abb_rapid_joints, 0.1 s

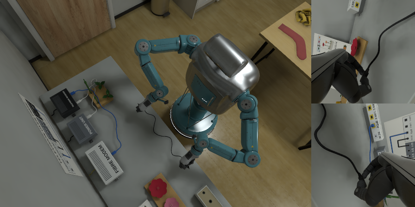R joints 109 31 -118 119 40 -86 77, 523 -181 856, 11 -47 -87, 98 20 2, 1, tips 19 34 107, 19 56 108, 7 44 67. L joints 57 55 -58 124 21 -91 38, 520 307 855, 10 47 -88, -99 16 -3, 1, tips 17 -34 107, 18 -56 108, 6 -44 66. Torso joints 227. Base. Camera 813 245 2182, -27 -27 -93, -79 61 6
T_ROB_R: MoveAbsJ [108.8,31.3,-117.5,119.0,40.0,-85.9,77.4], vmax, fine, tool0;
T_ROB_R: g_MoveTo 0.7;
T_ROB_R: Set_thumb [18.7,34.2,107.1];
T_ROB_R: Set_index [18.6,56.1,107.5];
T_ROB_R: Set_middle [6.7,43.7,67.0];
T_ROB_L: MoveAbsJ [57.4,54.8,-57.6,124.0,20.8,-90.8,38.0], vmax, fine, tool0;
T_ROB_L: g_MoveTo 0.9;
T_ROB_L: Set_thumb [17.5,-34.2,106.8];
T_ROB_L: Set_index [18.4,-56.1,108.4];
T_ROB_L: Set_middle [6.5,-44.1,65.7];
Set_torso [227.4];
Set_base [0.0,0.0,0.0];

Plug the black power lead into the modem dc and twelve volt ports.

T_ROB_R: MoveAbsJ [112.3,36.8,-117.2,121.6,40.1,-77.3,67.5], vmax, fine, tool0;
T_ROB_R: g_MoveTo 0.0;
T_ROB_R: Set_thumb [18.7,51.2,96.1];
T_ROB_R: Set_index [21.6,41.1,97.5];
T_ROB_R: Set_middle [6.7,43.7,64.0];
T_ROB_L: MoveAbsJ [60.9,53.8,-55.9,125.9,27.1,-89.3,31.5], vmax, fine, tool0;
T_ROB_L: g_MoveTo 0.4;
T_ROB_L: Set_thumb [19.2,-45.3,100.8];
T_ROB_L: Set_index [20.9,-45.1,101.5];
T_ROB_L: Set_middle [6.5,-44.1,62.7];
Set_base [0.1,-0.1,0.0];
